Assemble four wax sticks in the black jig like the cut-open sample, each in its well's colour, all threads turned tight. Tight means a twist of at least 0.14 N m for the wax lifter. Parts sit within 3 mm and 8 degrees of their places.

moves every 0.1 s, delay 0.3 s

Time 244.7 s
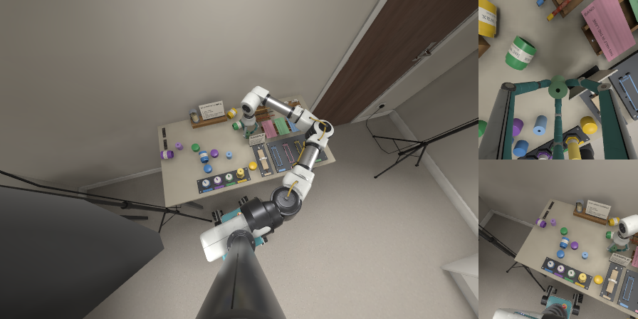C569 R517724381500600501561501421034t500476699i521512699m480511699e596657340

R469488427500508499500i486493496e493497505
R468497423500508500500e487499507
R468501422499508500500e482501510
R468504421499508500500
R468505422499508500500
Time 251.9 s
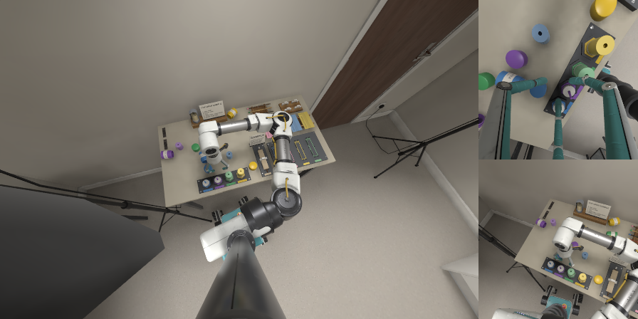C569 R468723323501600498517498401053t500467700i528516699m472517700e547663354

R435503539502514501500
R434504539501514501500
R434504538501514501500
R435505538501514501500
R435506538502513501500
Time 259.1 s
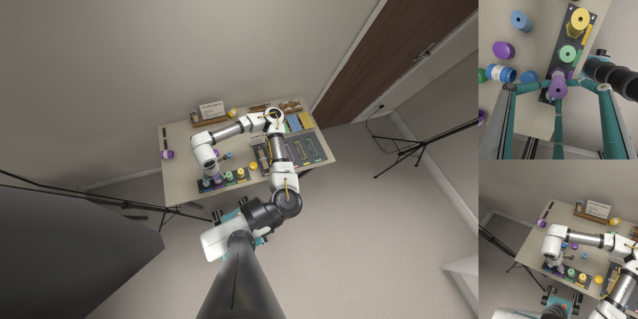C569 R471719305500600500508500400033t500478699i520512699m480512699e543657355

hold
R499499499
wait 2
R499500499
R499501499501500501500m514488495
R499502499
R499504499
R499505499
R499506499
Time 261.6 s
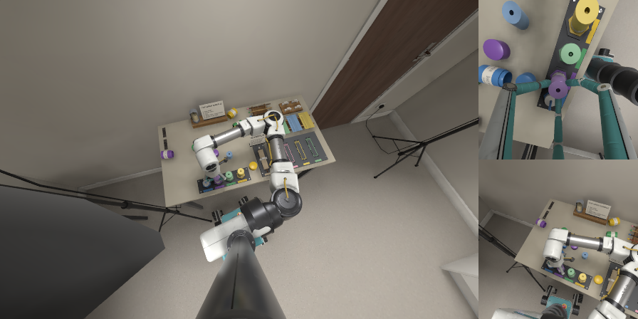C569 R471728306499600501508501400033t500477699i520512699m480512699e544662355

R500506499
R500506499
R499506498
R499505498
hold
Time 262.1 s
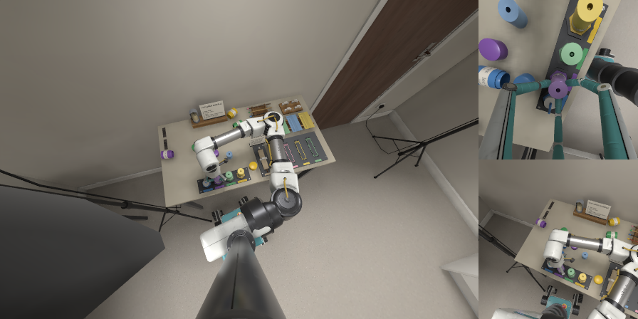C569 R471731306499600501508501400033t500477699i520512699m480512699e544664354

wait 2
Rt500510497i489492496m511491496
Rt500503499i496497499m504497499
Rt500499500i501500500m499500500
Rt500499500i501501500m499501500
Rt500499500i502501500m498501500
Rt500498500i502501500m498501500
Rt500494500i505503500m495502500
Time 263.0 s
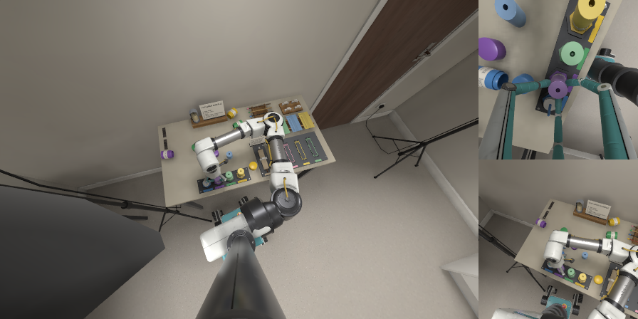C569 R471732306499600501508501400037t500475699i522513699m478513699e544665354

Rt500492500i506503500m494504500
Rm495503500
hold
R500498499
R500492499
R500484500
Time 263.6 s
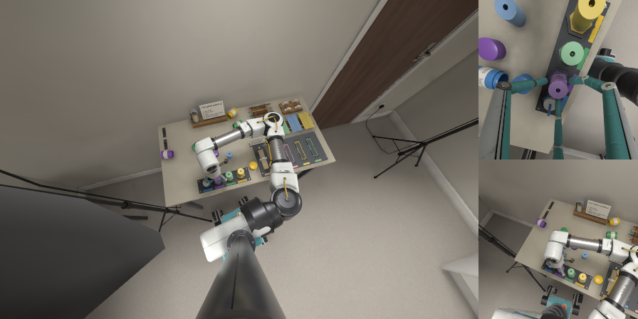C569 R471733306499600501508501400053t500467699i528516699m472516699e544665354

R503476507
R507471518
R514475534
R520483548
R525494558
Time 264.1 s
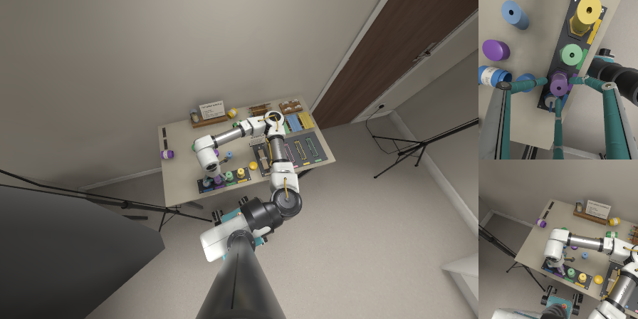C569 R471728307499600501508501400053t500467699i529516699m472517699e545663355

R527502562500500499500
R527509563
R525513561
R522516552
R518518541e526501492
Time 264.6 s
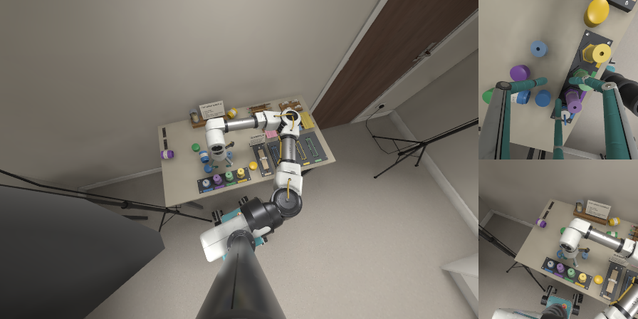C569 R480723328499600500508500400053t500467699i529516699m472517699e562659354

R512518527e518503494
R506516516500500500500
R503513507
R501509502
R500505500
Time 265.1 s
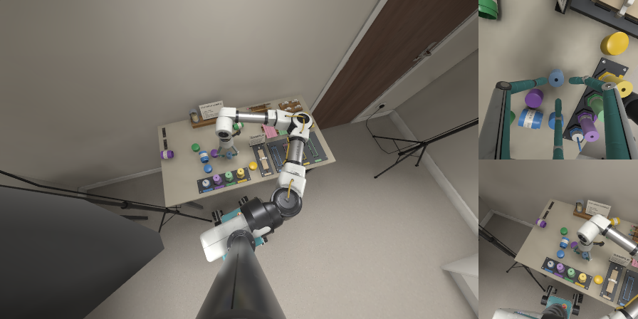C569 R487730346500600500508500400053t500467699i529516699m472517699e575660350

hold
R499501498
R499500498
hold
hold
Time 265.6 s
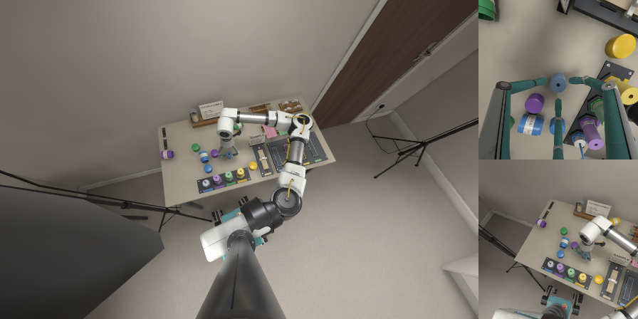C569 R488734348500600500508500400053t500467699i529516699m472517699e576661350

R499501498
R499504498
R500511498
R500515498
R500515499
R499511499
R499508499
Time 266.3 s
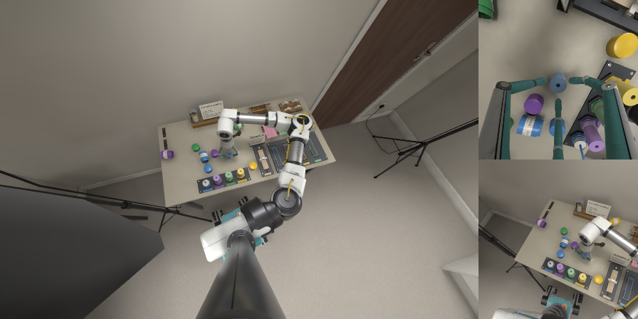C569 R488735348500600500508500400053t500467699i529516699m472517699e576662349

R499505498
R500503499
hold
hold
hold
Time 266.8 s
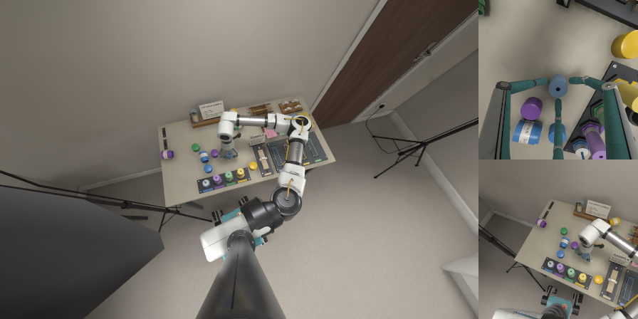C569 R488741347500600500508500400053t500467699i529516699m472517699e576665349

Rt500503500i498499500m502499500
Rt500505500i496498500m504497500
hold
Rt500505500i496498500m504498500
Rt500505500i496498500m504498500
Rt500505500i496498500m504498500
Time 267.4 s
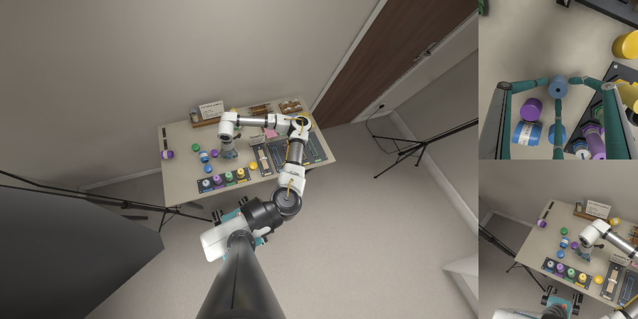C569 R488741348500600500508500400048t500469699i527515699m473516699e576665349

Rt500505500i496498500m504498500
Rt500500501i496498500m504498500
Rt500503499i496498499m504498499
Rt500508497i491494497m510494497
Rt500513496i485491495m515491495
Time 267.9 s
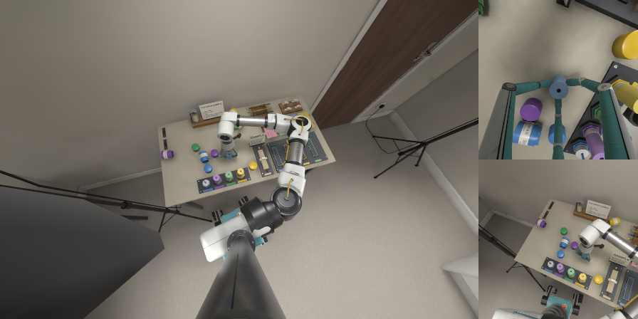C569 R488741348500600500508500400036t500476700i521513700m479513700e576665349

Ri485491495m516491495
R499498498m516490494
R498492496
R495484493i485492495
R490475486m515490495
R483468476
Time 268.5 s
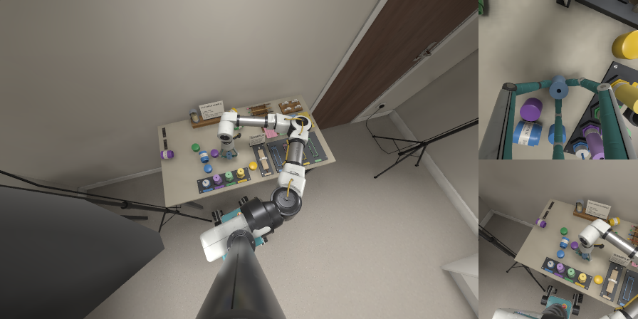C569 R488741348500600500508500400033t500478699i521512699m480512699e576665349

R474463466
R468461457500499500500
R464461451e455483511
R462461448e447483509
R461464447500499499500e444483508
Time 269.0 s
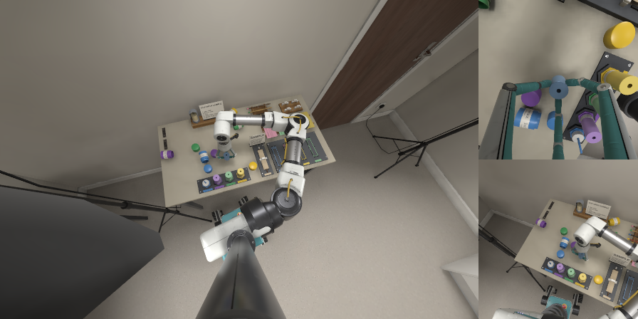C569 R483732341500600500508500400033t500478699i520511699m480512699e571662351

R460468446i484493495
R459477444500499500500
R459487443
R463497449
R469504457
